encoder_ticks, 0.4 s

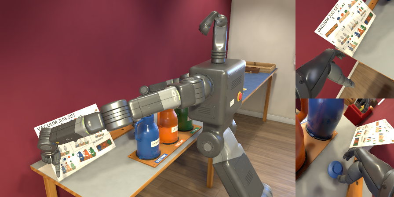R joints 67 22 -83 48 112 -61 -78, 550 -107 98, 0 -1 -100, 0 100 -1, 62, tips 15 8 124, 24 85 125, 6 85 125, -10 40 66, -22 39 59. L joints 82 69 -110 51 145 -48 -73, 486 572 164, 0 0 -100, -86 51 0, 92, tips 15 6 125, 23 -101 125, 6 -100 125, -10 -41 66, -21 -39 59. Torso joints 363. Base. Camera -410 1107 811, 56 -76 -33, -81 -58 -2
2809,2297,1101,2599,3323,1351,1166,62,15,8,124,24,85,125,6,85,125,-10,40,66,-22,39,59,2980,2828,792,2628,3699,1501,1222,92,15,6,125,23,-101,125,6,-100,125,-10,-41,66,-21,-39,59,363,0,0,2048

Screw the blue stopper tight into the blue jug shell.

2774,2255,1123,2507,3330,1351,1095,62,15,9,124,24,85,125,6,86,126,-10,40,66,-21,40,59,2979,2828,792,2628,3699,1501,1222,92,15,7,124,23,-100,126,6,-101,125,-10,-41,65,-21,-40,59,363,0,0,2048
